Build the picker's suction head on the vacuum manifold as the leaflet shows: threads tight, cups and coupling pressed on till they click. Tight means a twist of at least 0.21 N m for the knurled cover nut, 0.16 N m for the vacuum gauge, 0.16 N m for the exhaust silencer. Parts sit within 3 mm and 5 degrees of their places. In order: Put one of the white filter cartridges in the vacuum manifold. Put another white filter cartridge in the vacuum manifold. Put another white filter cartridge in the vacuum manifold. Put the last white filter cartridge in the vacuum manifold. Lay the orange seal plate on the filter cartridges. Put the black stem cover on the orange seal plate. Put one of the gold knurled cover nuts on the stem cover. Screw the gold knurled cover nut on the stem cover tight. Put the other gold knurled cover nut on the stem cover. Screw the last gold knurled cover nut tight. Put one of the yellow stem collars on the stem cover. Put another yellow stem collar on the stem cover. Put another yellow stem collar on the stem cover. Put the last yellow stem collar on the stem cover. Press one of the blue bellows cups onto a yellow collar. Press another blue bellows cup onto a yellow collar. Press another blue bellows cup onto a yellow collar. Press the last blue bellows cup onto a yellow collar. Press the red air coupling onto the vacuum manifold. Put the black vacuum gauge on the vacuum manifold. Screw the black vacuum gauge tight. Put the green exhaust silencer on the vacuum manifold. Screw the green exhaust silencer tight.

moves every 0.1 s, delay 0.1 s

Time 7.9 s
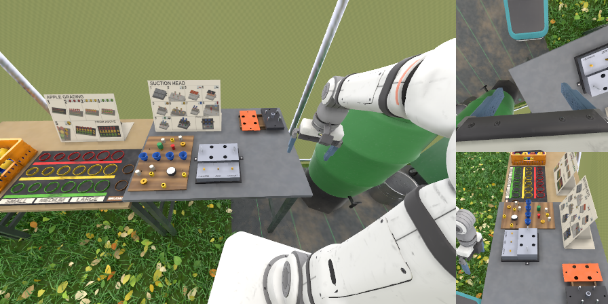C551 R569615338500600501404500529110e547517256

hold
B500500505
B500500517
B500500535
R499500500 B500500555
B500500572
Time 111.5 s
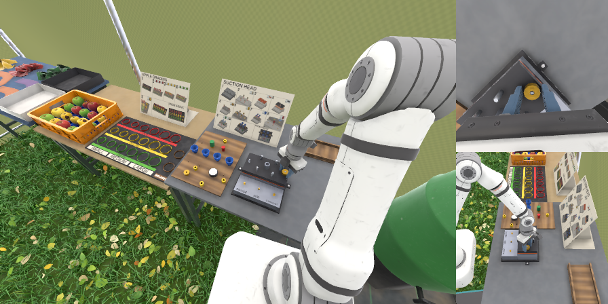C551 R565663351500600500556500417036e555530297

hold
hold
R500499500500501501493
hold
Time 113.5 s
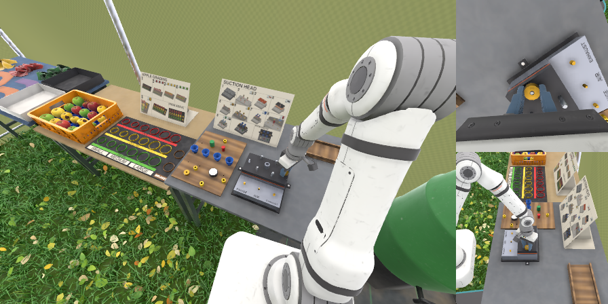C551 R565663351500600501414500450027e555530297

R500500500500557500500
R500500500499556500500
R500500500499556500500
R500500500500557500500
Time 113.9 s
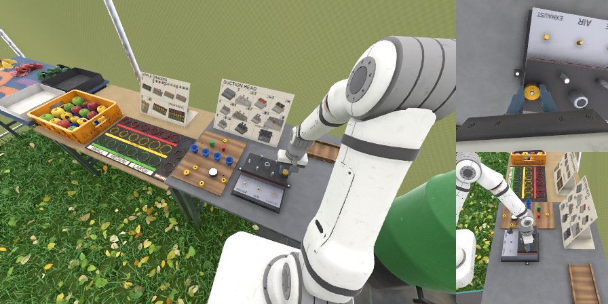C551 R565664351500600501404500528027e555530297

R500500500500557500500
R500500500500557500500
R500500500500557500500
R500500500500557500500
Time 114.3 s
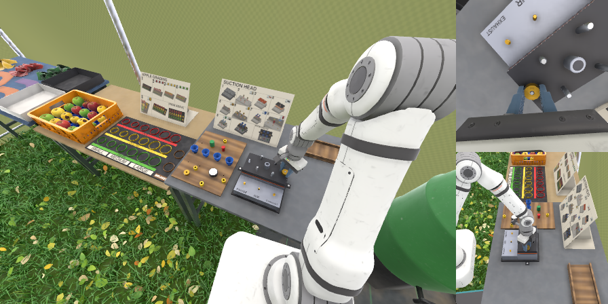C551 R565664351500600501454499589027e555530297

R500500500500554500500
R500500500500548500500
R500500500500540500500
R500500500500533500500
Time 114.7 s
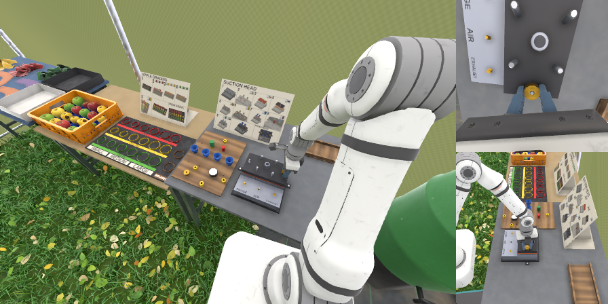C551 R565664351500600501528499596027e555530297

R500500500500526500500
R500500500500520500500
R500500500500515500500
R500500500500512500500
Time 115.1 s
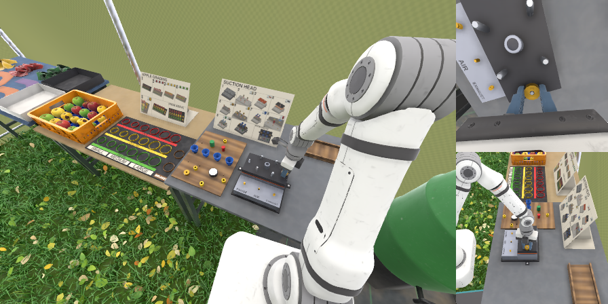C551 R565664351500600501562499578027e555530297

R500500500500508500500
hold
hold
R500500500500502500515
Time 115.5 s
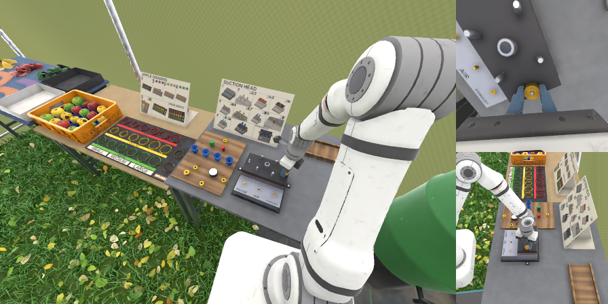C551 R565664351500600501570499572027e555530297

R500500500500502500509
hold
hold
hold
hold
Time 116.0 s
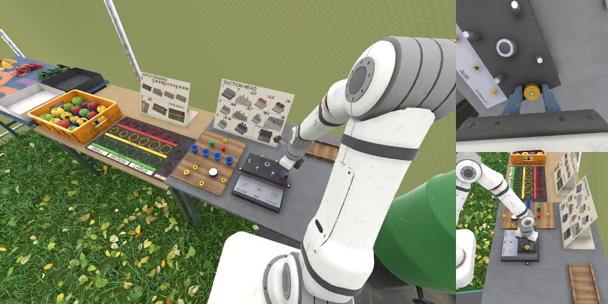C551 R565664351500600501571499571036e555530297

R500495499
R499489500
R492481501
R482477502500498500507
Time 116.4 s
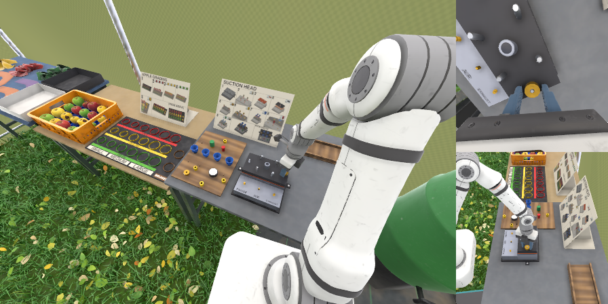C551 R565661351500600501571499571036e554529295

R466479503500494500500
R454484505500490500500
R447490506499485500500
R446493506500482500500
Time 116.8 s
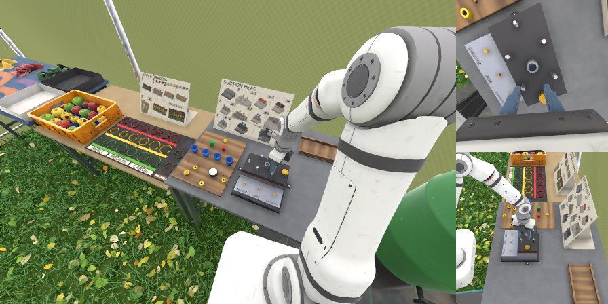C551 R550653352500600501563499578043e548526290

R446496505500480501500
R446498505500480501500
R446500506500480500500
R446501506500480500500
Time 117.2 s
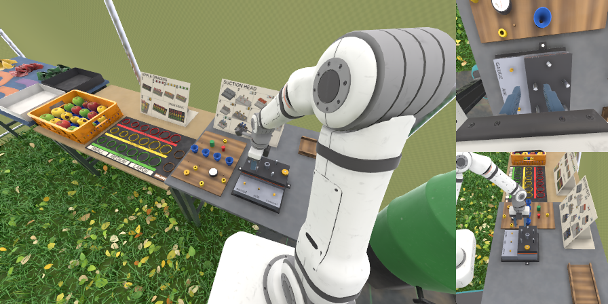C551 R527651355500600501539499592043e539526290

R446501506500480501500
R446503506500480501500
R446504506500480501500
R446505505500480500500
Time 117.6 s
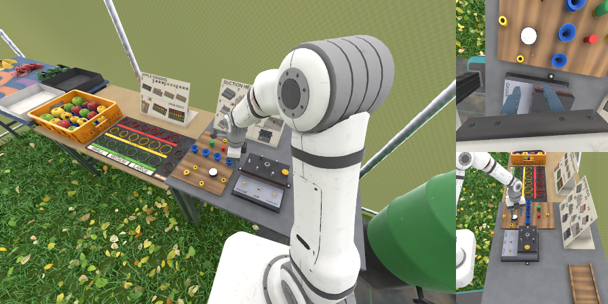C551 R505652357500600501512499599043e529529293

R447506505500480500500
R447507506500480501500
R447509506499480501500
R447510506500481500500
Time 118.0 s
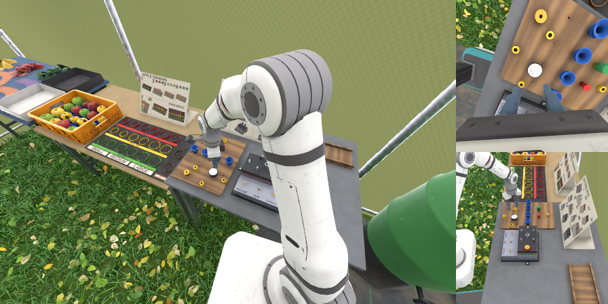C551 R482655360500600501483499599043e518534298

R447512505500481500500
R448513505500481501500
R453516505500484501500
R459518505500488501500
